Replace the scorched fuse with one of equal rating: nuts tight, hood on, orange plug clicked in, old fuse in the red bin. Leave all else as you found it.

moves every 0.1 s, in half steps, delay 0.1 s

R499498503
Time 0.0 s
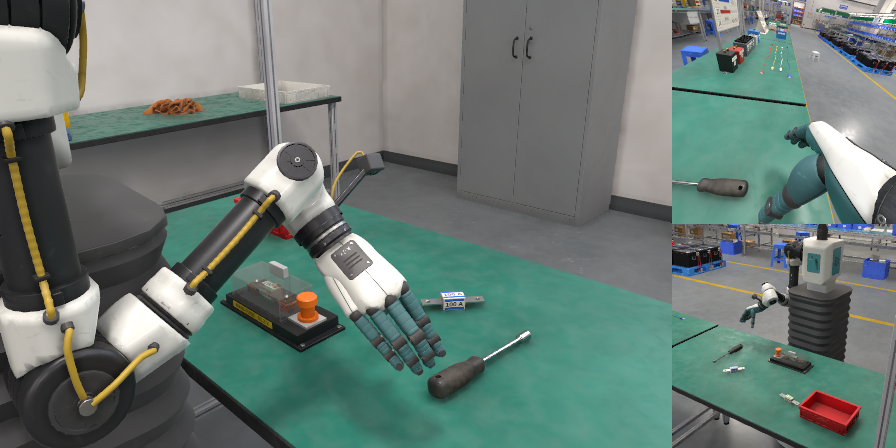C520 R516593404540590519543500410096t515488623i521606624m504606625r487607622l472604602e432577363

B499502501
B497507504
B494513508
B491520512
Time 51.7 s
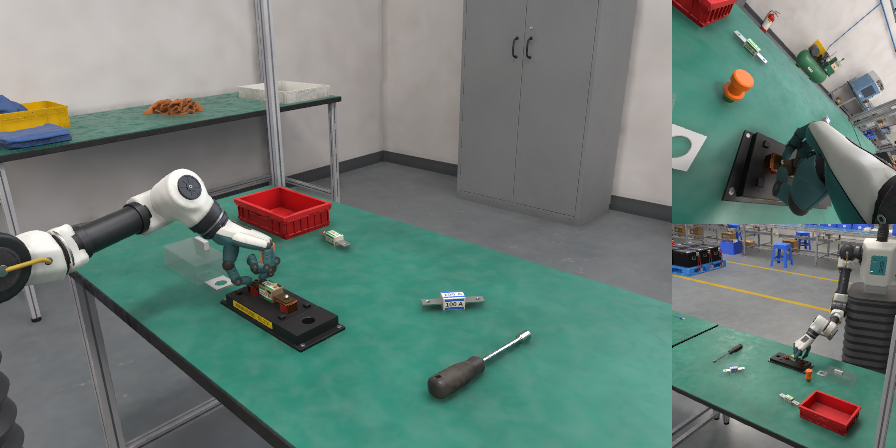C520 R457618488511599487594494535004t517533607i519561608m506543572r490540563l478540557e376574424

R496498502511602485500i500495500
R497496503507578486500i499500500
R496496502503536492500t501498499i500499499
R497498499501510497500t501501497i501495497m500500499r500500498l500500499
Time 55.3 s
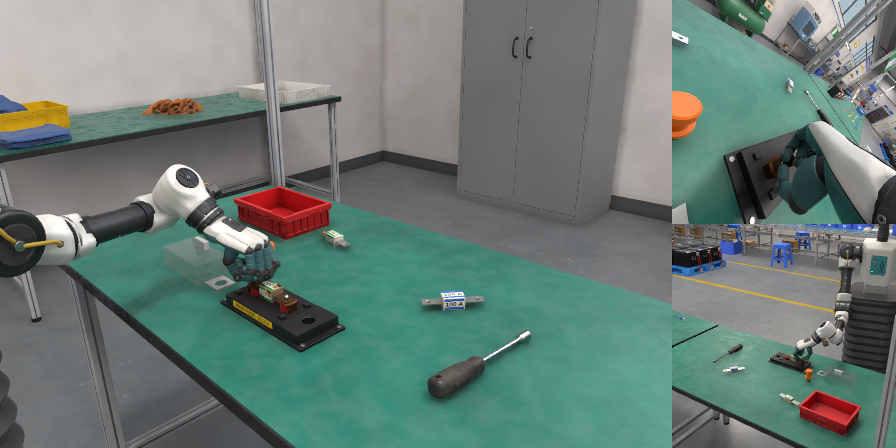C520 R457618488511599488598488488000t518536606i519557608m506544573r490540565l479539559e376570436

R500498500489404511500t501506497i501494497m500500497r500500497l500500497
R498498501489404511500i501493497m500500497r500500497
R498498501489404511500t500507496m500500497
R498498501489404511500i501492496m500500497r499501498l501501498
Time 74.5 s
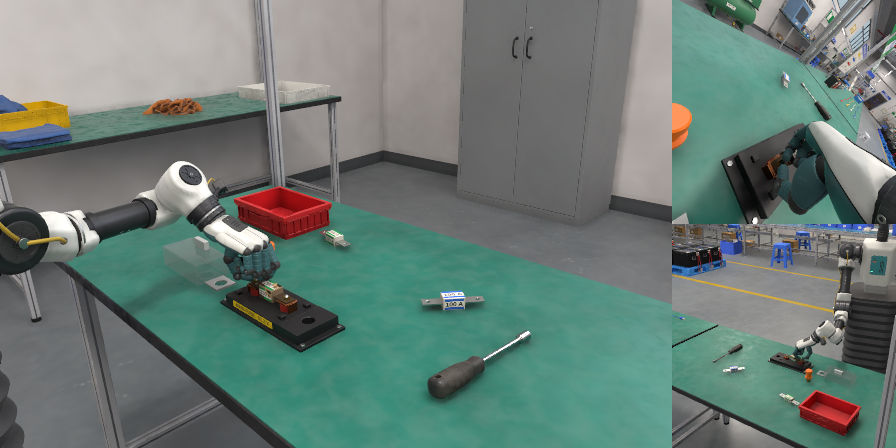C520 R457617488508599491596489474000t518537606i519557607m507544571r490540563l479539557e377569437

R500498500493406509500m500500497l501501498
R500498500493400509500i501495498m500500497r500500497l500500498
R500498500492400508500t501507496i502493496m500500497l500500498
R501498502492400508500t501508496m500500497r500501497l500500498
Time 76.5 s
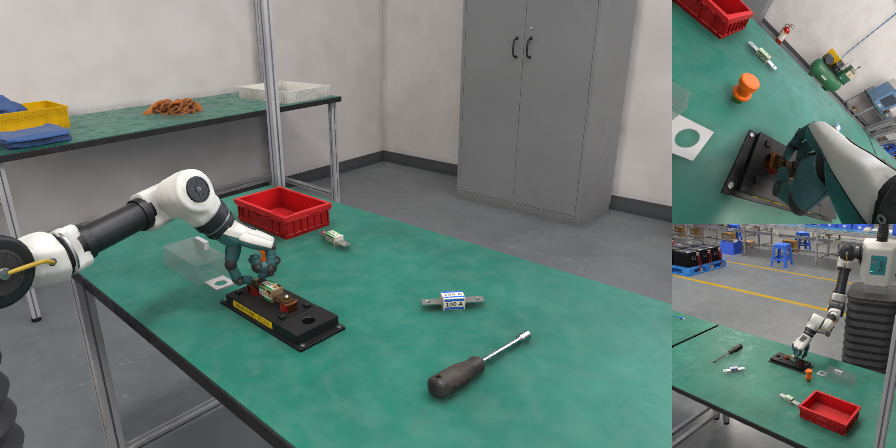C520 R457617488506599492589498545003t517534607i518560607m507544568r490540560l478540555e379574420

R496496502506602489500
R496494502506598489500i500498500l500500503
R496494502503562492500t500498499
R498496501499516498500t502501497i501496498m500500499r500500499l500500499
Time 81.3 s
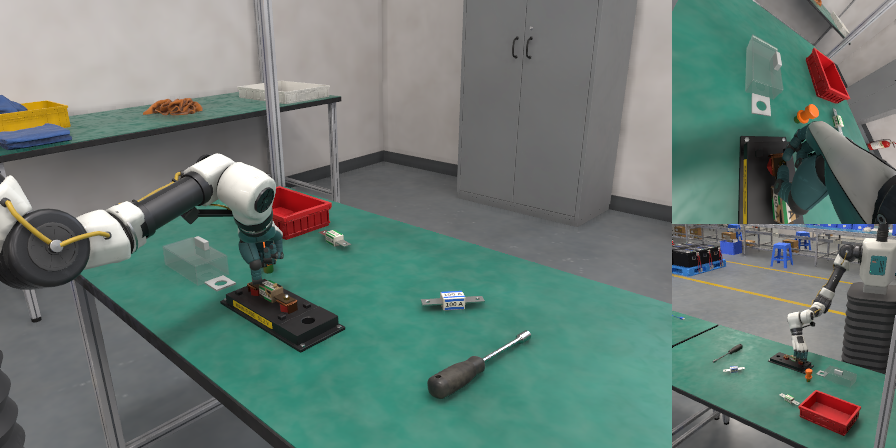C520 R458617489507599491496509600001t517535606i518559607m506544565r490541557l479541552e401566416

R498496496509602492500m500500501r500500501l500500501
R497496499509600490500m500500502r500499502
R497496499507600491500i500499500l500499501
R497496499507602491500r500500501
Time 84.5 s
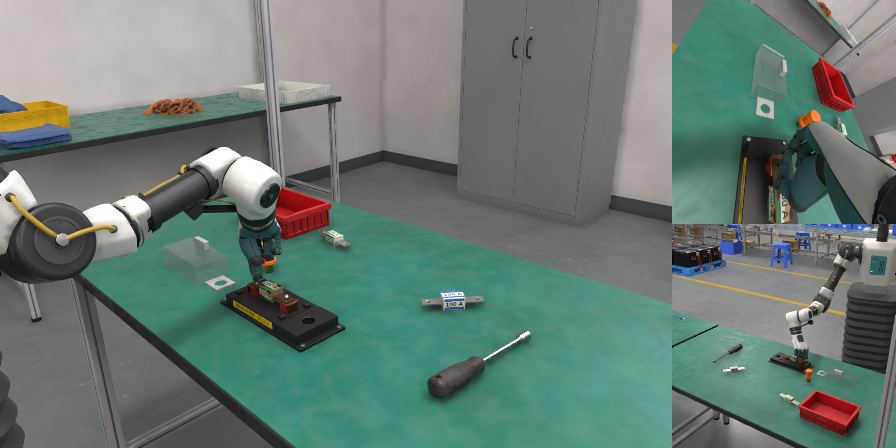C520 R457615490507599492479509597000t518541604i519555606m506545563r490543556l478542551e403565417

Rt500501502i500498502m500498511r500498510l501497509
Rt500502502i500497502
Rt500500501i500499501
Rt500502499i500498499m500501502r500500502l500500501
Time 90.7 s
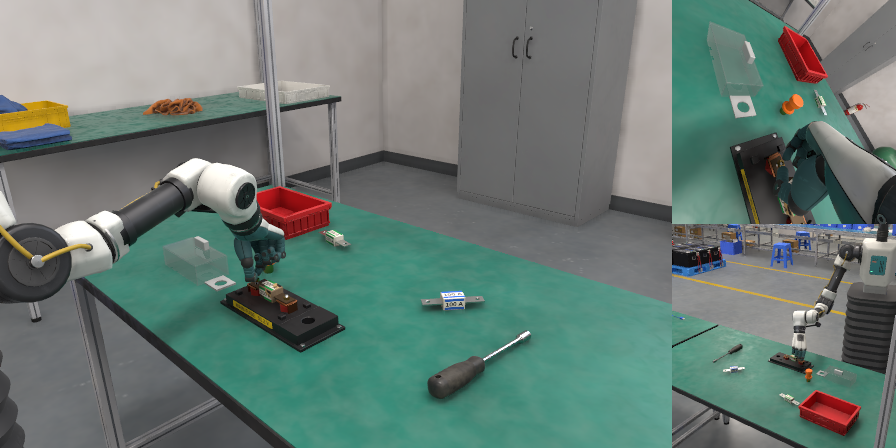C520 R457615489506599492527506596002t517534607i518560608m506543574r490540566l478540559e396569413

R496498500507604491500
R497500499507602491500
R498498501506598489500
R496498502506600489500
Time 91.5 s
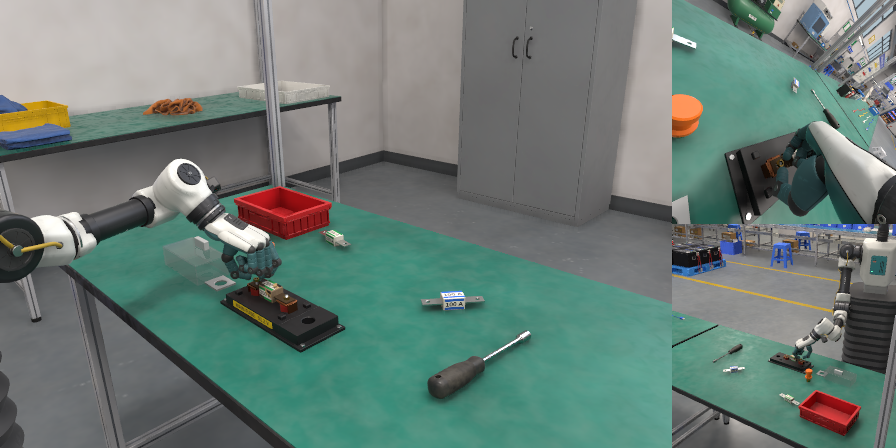C520 R456616488507600493597492478003t517533606i518560608m506543574r490540566l478540559e376570434

R497502499
R497498499500502500500
hold
Rt500503500i500497500
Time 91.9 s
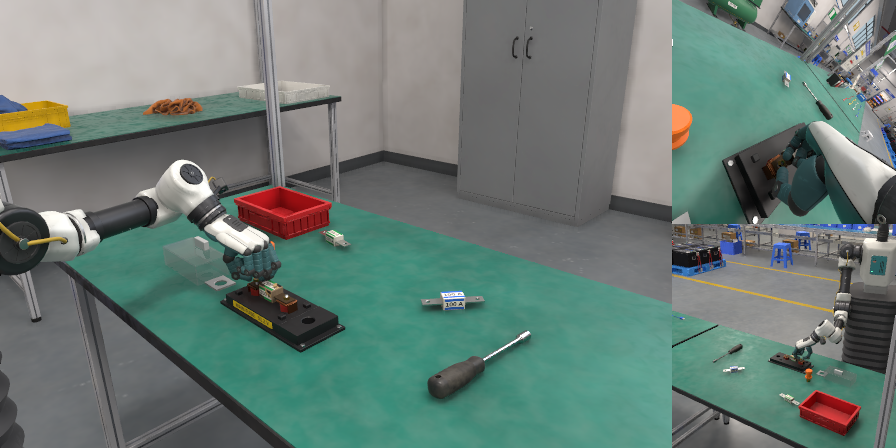C520 R457617488507599493595491471003t517533606i518560608m506543574r490540566l478540559e377569437

Rt500505500i500496500
Ri500495500
Ri500500501
Rt500499499i500499499
Rt501501498i501496498m500500498r500501498l501500499
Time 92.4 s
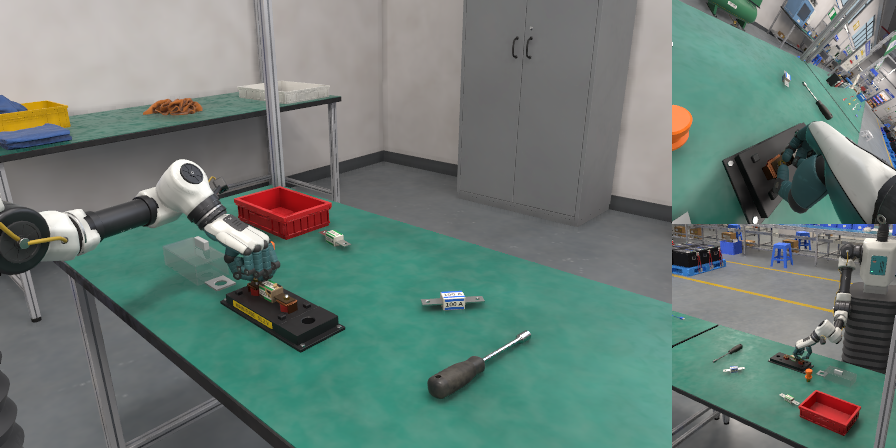C520 R456617488507599493595491472000t517537607i518558608m506543574r490540566l478540559e377569437

R497498499500496500500m500500497r500500497l501500497
R497498499497462503500t501502499m500500497r500500497
R500498500494420507500m500500497r500500497l500500498
R500498500492400508500t500503499m500500497r500500497l500500498
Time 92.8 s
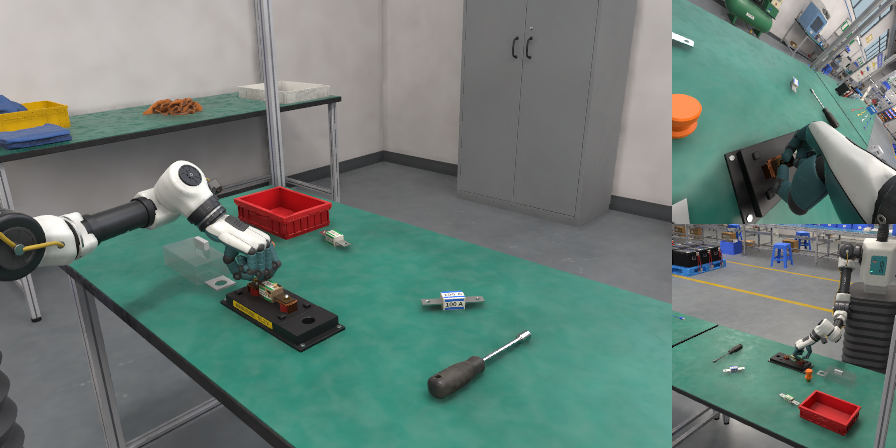C520 R457617488506599492599493491000t518536606i519557608m506543571r490540563l479540556e377570435

R498498501494398507500m500500497r500500497l500500498
R498500501494398507500m500500497r500501498l500501498
R498500501492398508500i500495498r500501498l500501498
R496500502492398508500m500500497r500501498l500501498
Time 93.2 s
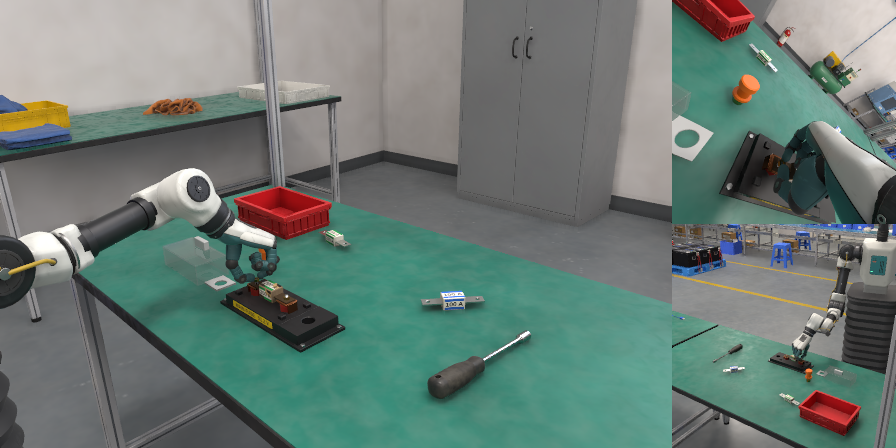C520 R457617489507599492578499562000t518537606i519557608m506543567r490541560l479540554e380574420

R496500502495400509500i501495498r499501498l500501498
R496502502493400509500t501503498m500501498r499501498
R494502502493398509500m500501498l500501499
R494500501493404509500r500501499
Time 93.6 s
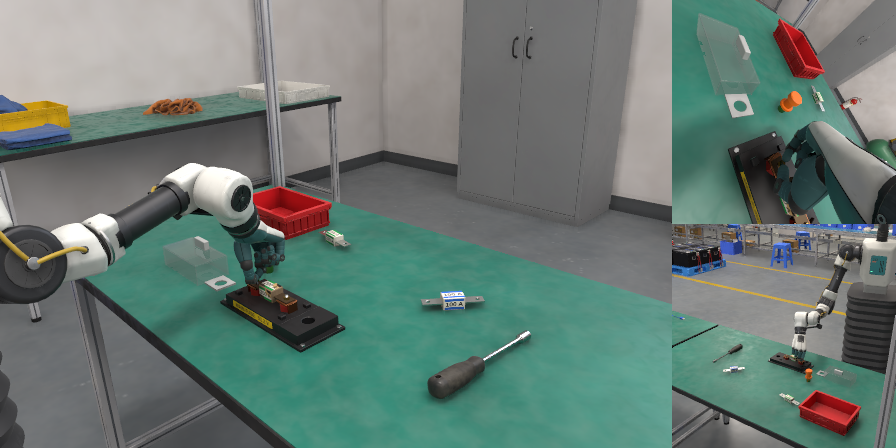C520 R458617489508599492514507599000t517536606i519557607m506544564r490542557l478542552e394570413

R496496500496444506500m500501499r500501499l500500499
R495494498499480503500
R495490498
R497486497
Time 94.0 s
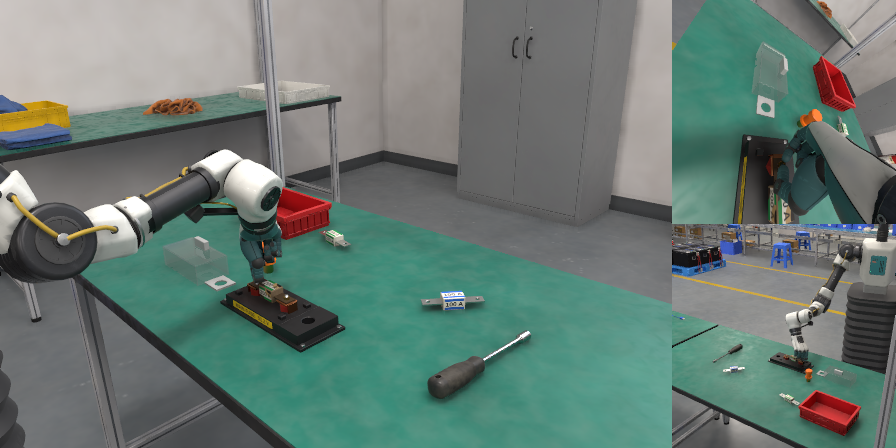C520 R458616490507599492478509597000t517536606i519557608m506545563r490543556l478542551e403565417

R497484497
R497484499
Rt500502500i500498500
Rt499502502i500498502m500498512r500498510l501497509
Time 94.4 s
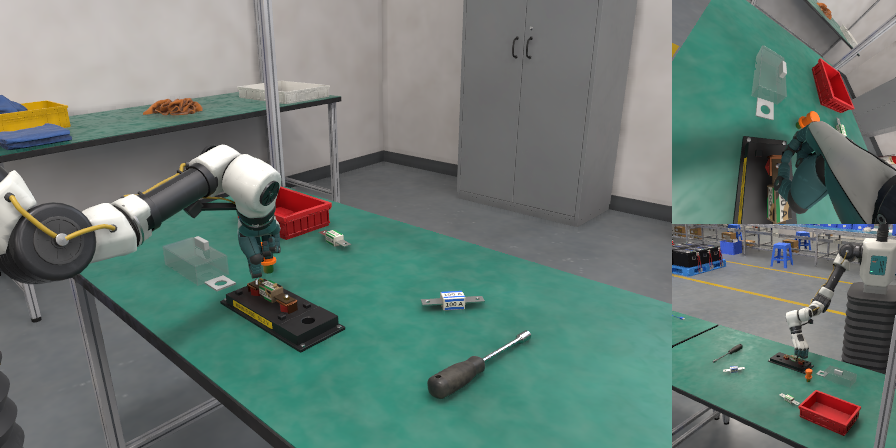C520 R457614489507599492479509597000t518539604i519553606m506545563r490543556l478542551e403565417

hold
Rt500503501
Rt500503500m500501502
R497500499t500501500i500501499
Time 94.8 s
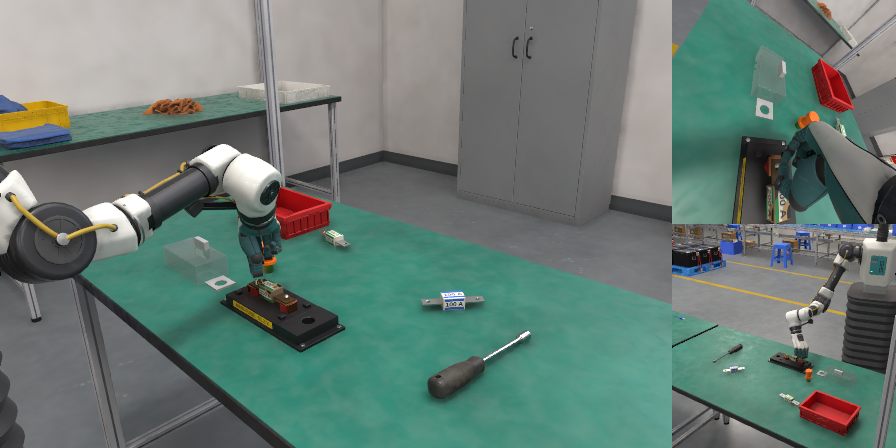C520 R457614489507599492479509597000t517540607i519552609m506543574r490541566l479539560e403565417

R497502499502508499500t500496499i499505499
R497502499503538497500t500493499i499507499
R499500498504568494500i499506500
R497498497506580493500
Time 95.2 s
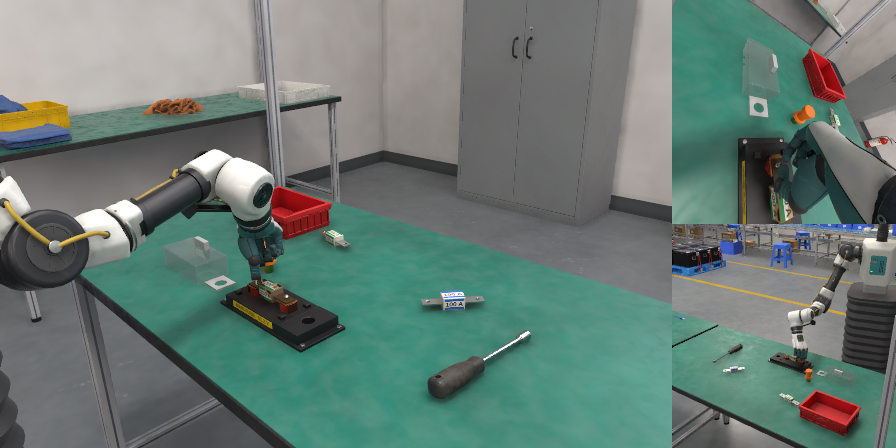C520 R458615489507599492498508600000t517536606i518558608m507544574r490541566l479539560e401566415

R495496498508582492500
R497498497506584493500
R497500499506582493500
R497500499505582491500
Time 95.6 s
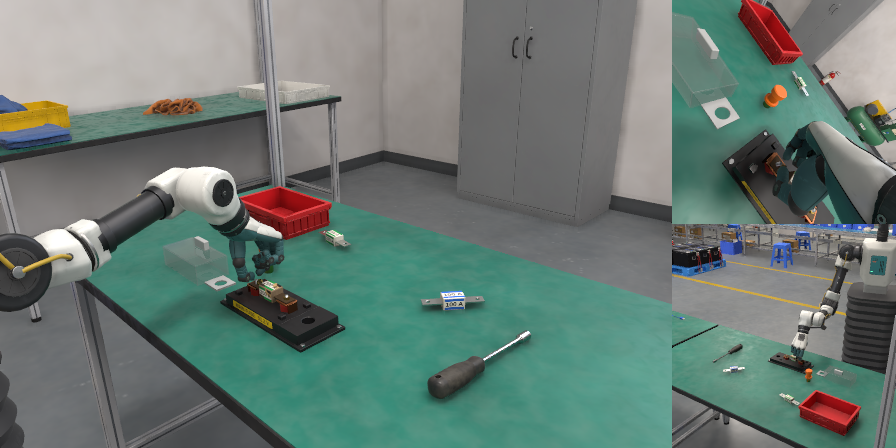C520 R457615489506600492556503583003t517534606i518560608m507544574r490541566l479539560e389572414

R496500500505582491500
R496498500505582491500
R496498500503576492500
R498502501502544495500
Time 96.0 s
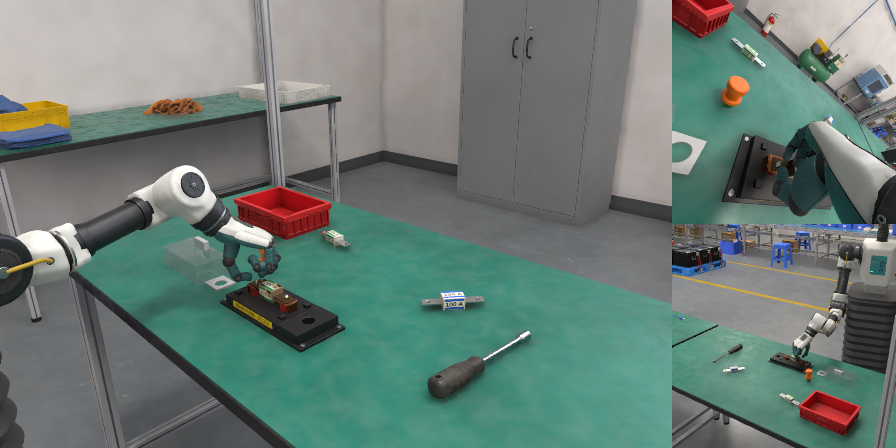C520 R457616488507600493593496536003t517534606i518560608m507544574r490541566l479539560e378574422

R498504501
R497502499
hold
Rt500505501i500496501
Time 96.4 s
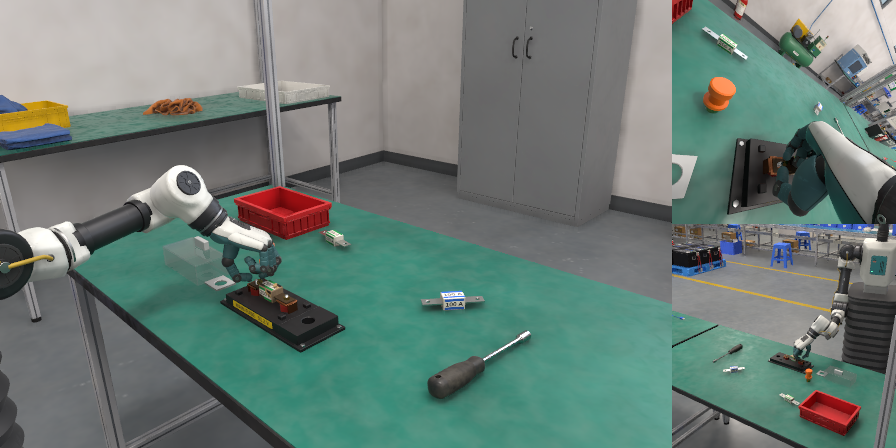C520 R457617488507599493597494524003t517534606i518560607m507544574r490541566l479539560e376573426

hold
Rt500504500i500495500
Ri500495500
Rt500501500
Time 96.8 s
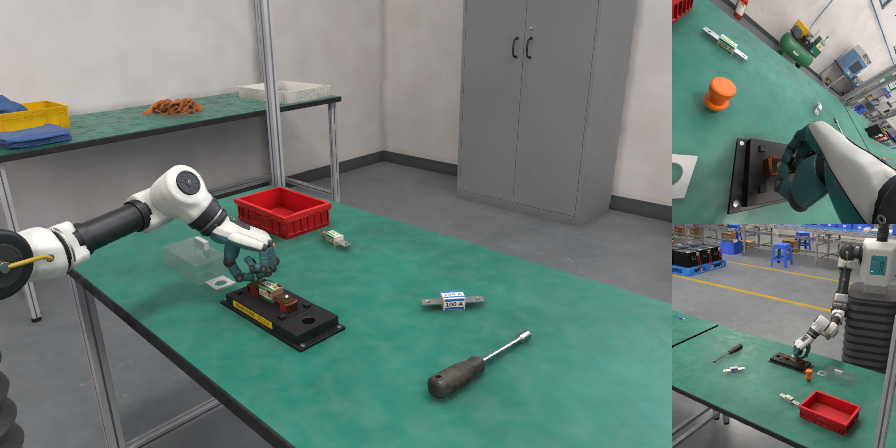C520 R457617488508599493597494524000t517539607i519555607m507544574r490541566l479539560e376573426

Rt500502500i500497501
R497500499500508500500t500504500
R497500499502532499500t500501499i500500501
R496500500503556497500t500502498i500498499m500500498r500500498l500501498
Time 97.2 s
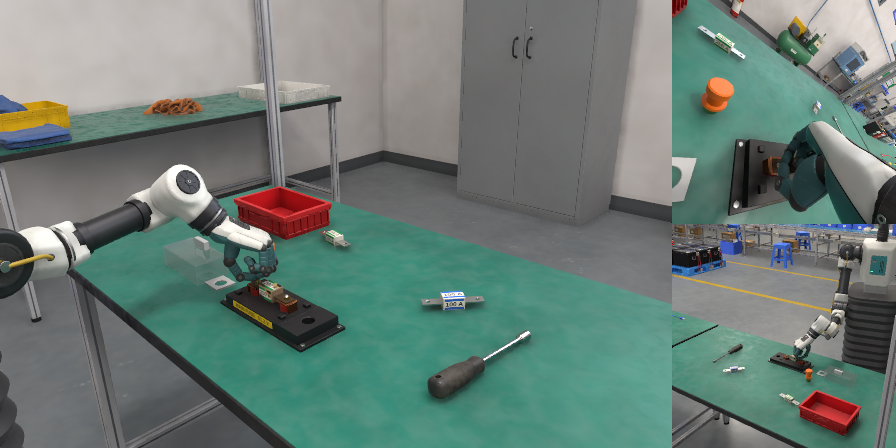C520 R457616488507599493598494518000t517540607i519552607m507544574r490541566l479539560e376573426

R496502500504568494500t501502498m500500497r500500497l501500497
R496500502503552497500m500500497r500500497l501500497
R498500501498488501500i500498500m500500497r500500497l500501498
R499500498494424507500t500504498i500497499
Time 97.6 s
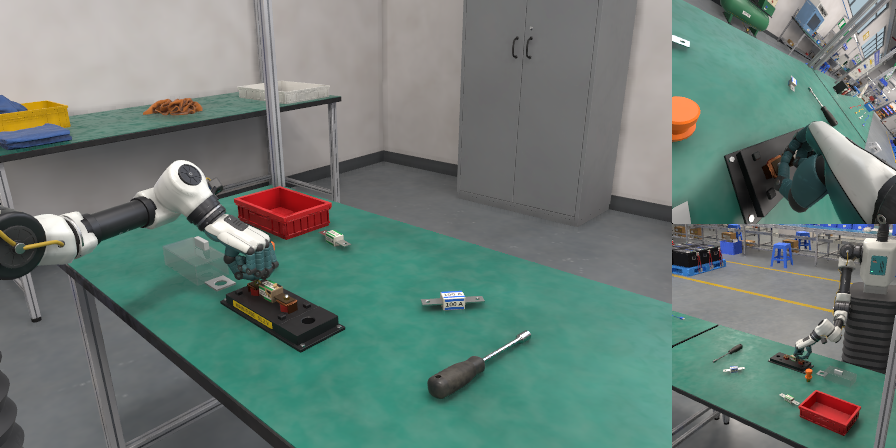C520 R457617489507599493598492481000t518540606i519551607m507544571r490541563l479539557e377570435

R500498496492400508500t501505498i501496499m500500497r500500497l500501498
R500500496492398508500m500500497l501501498
R500500500492400508500m500500497r500501497l501501498
R499500503492398508500t500505498m500500497r500501497l500501498
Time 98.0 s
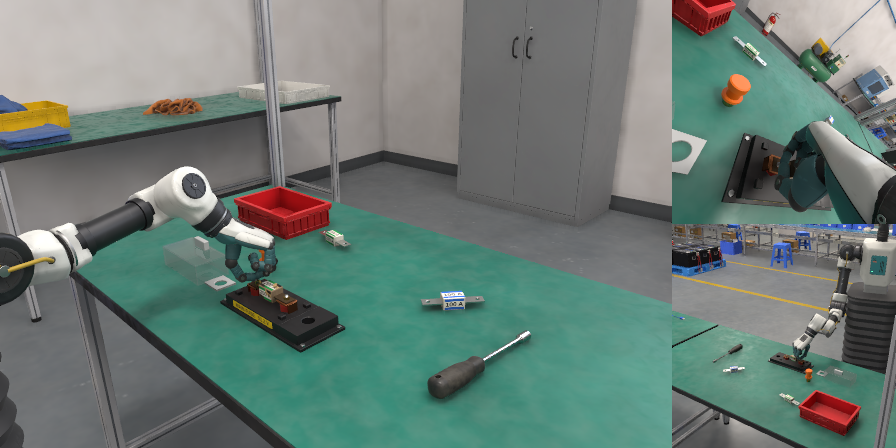C520 R457617488507599492586498551000t518540606i520551607m507544567r490541560l479541554e378574423

R497502503495398509500m500500497l500500498
R497502503495400509500r500501498l500500498
R498502501493396509500m500501498r500501498l500501498
R498502501493396509500t501504498i500497499
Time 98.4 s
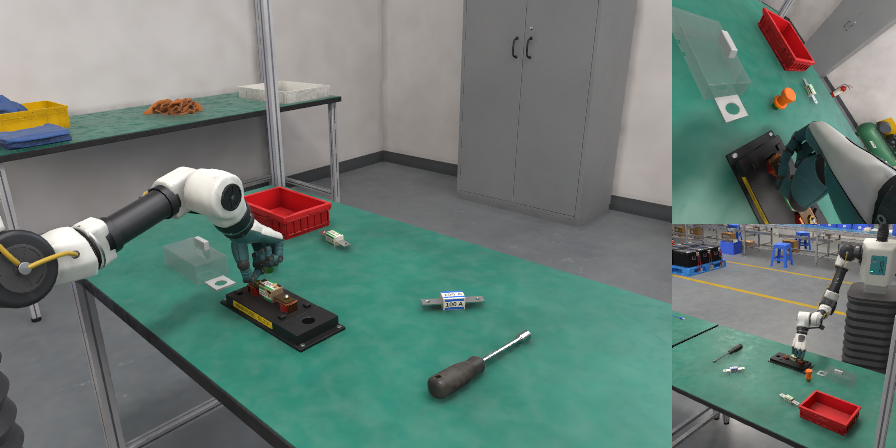C520 R457617489507599492527506596000t517540606i520551607m507544564r490542557l478541552e391571414

R498500501494416507500m500501500r500501500l500500501
R498498501498456505500m500500502r500500501
R498494501499486503500
R498490501r500499501
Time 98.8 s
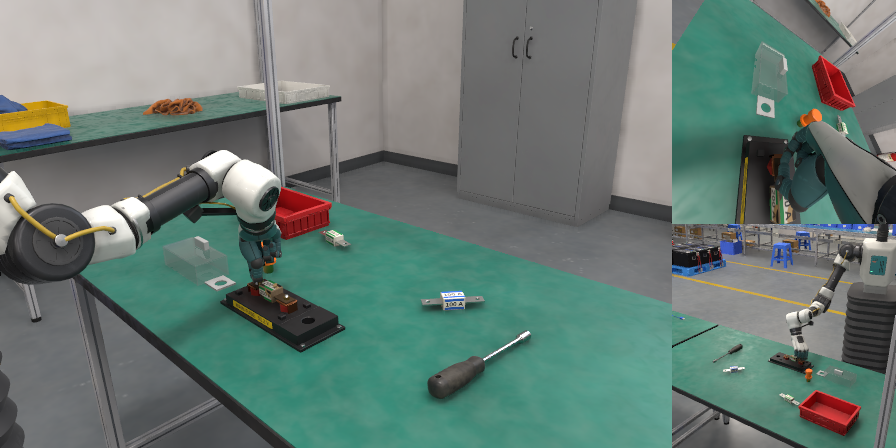C520 R457616489507599492480509597000t517540606i520551607m507545564r490543557l478542552e403565417

R498486501
R497484499t501505498i501496498m500500499r499500500
R497486499r499501499l501500499
Ri500496498m500500498
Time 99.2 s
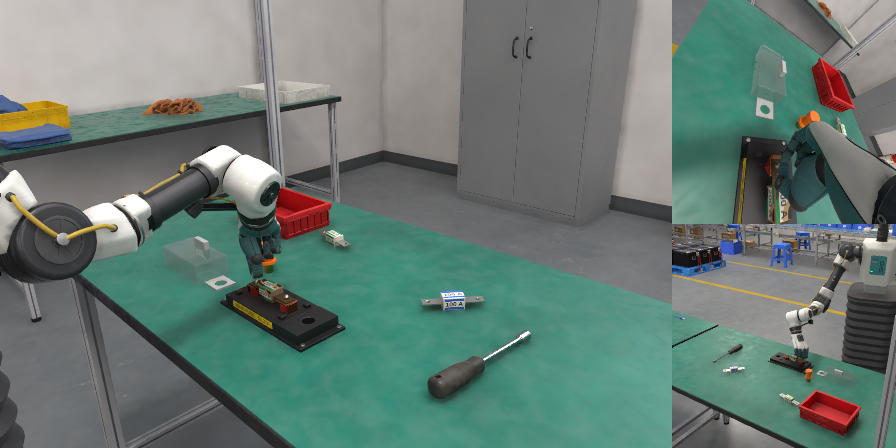C520 R457614489507599492479509597000t518540606i520551607m507545564r490542557l478541552e403565417

Rr500501499l500500499
hold
Rt500503499i500498499m500500501
Rt500501499i500499499r500500501l500500501
R497500499t500498499i500504500m500501503r500500502l501498502
R499502498501520497500t500494500i499508500m500499504r500498506l501499504
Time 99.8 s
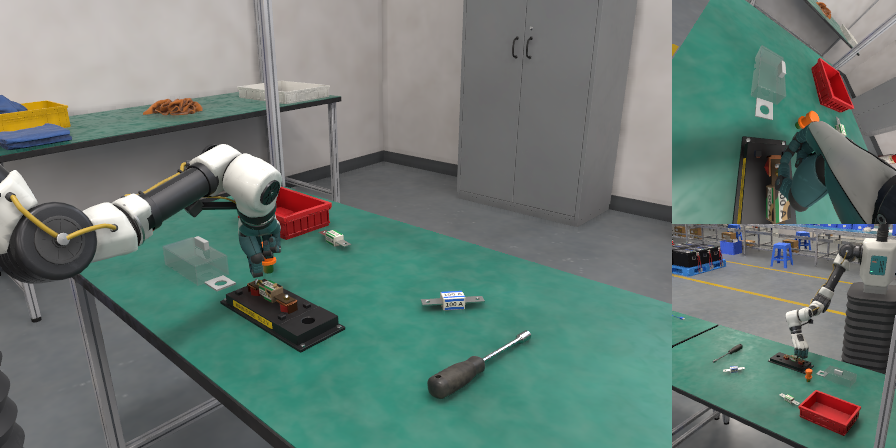C520 R457614489507599492479509597000t517540607i519551608m507545564r490543557l478541551e403565417

R499502498504562494500t500493500i499509500m499499508r500498508l501499505
R497498497508592492500t500495500m499500506
R494496496509600492500r500499503
R495498498509604490500m500500502r500500501l500500502
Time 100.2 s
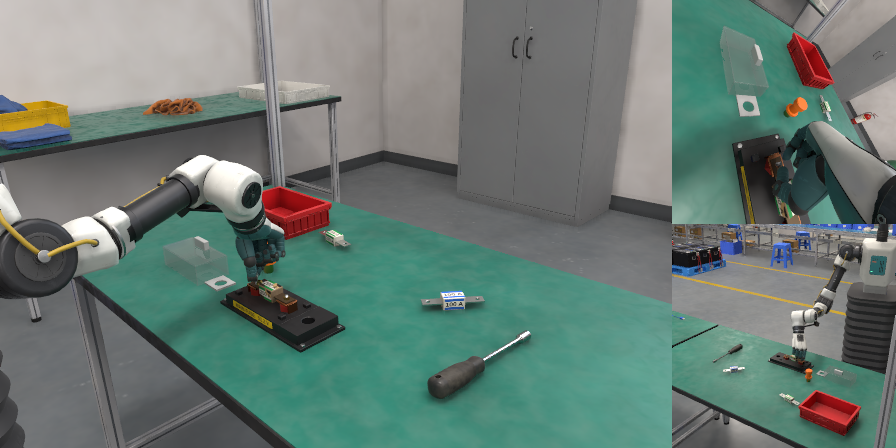C520 R458615489506599492519507598003t517534606i518560608m506544571r490541565l479540557e396569413

R497498499507602491500r500500501
R497500499505600491500m500500502
R496500500505600491500m500500502
R494498501506600489500l501499501
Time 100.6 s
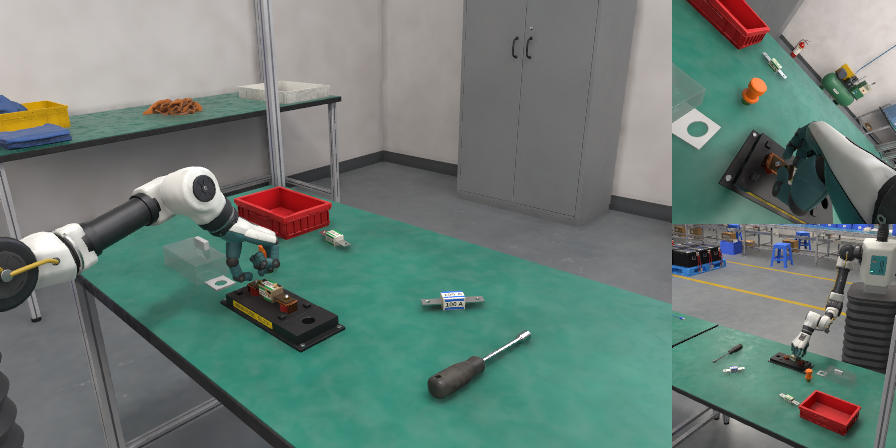C520 R457615488506600493582499557004t517533606i518561608m506544573r490541566l478540559e381574419

R496498502506604489500
R494498502505604491500
R496500502503572492500
R498502501500530496500
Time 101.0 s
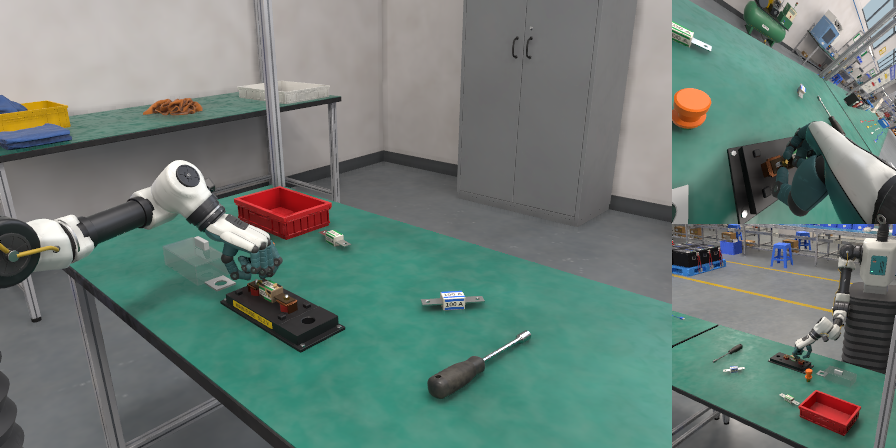C520 R456616488506600493599493485005t517533606i518561608m506544574r490541566l479539560e376571434

R497502499
hold
Rt500503500i500498501
Rt500505500i500496501
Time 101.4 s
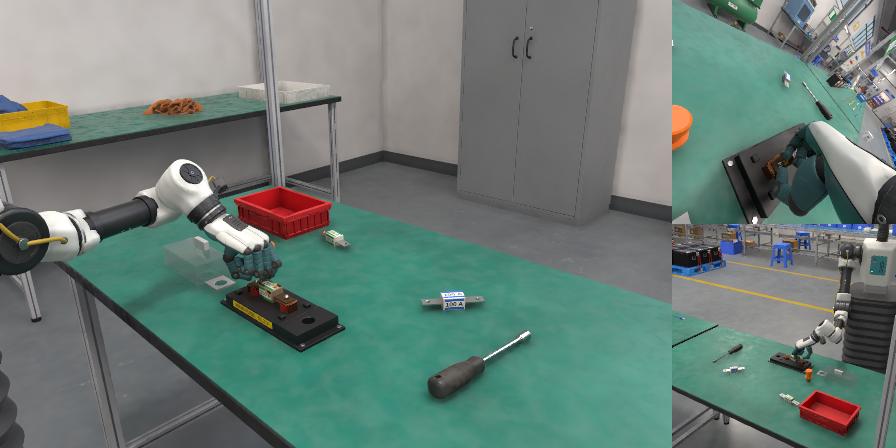C520 R457617488507599493596491472004t517533606i518561607m506544574r490541566l479539560e377569437

hold
Ri500496500
Ri500496500
Rt500501500i500496500
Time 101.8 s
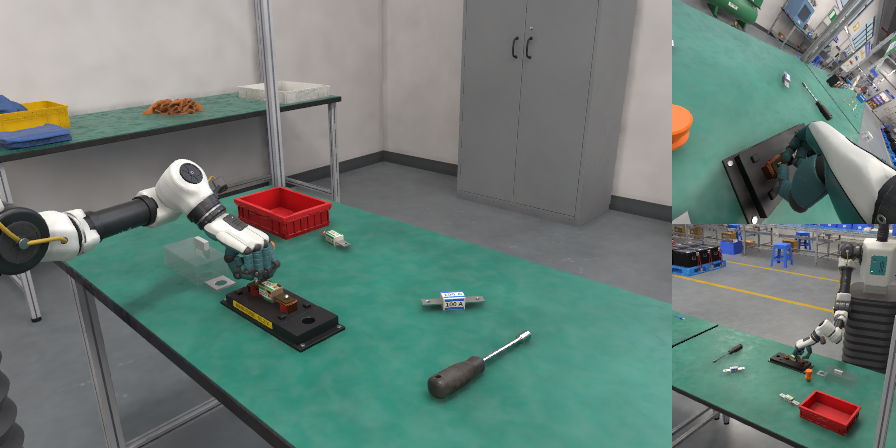C520 R457617488507599492596491472000t517538606i518557608m506544574r490541566l479539560e377569437

Rt500502500i500496500
Rt500503500
R497500499500498500500t500504500
R497500499497464503500t500499500i500501501
